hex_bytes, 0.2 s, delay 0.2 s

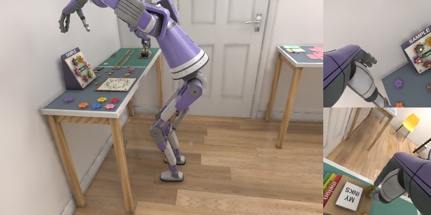R -148 465 1908, 0 100 0, 96 0 -29, 3, tips 15 34 124, 16 60 125, 6 44 74, -10 40 66. L -419 166 1132, 0 100 0, 98 0 -17, 96, tips 15 12 123, 21 -106 124, 4 -106 125, -13 -107 122. Base. Camera 1346, -2 48 88, 100 5 0

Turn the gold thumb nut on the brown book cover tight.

80080083E800802A6CF7D800800800800800800800800800800800800800800800800800800000800800800800800800800800800800800800800800800
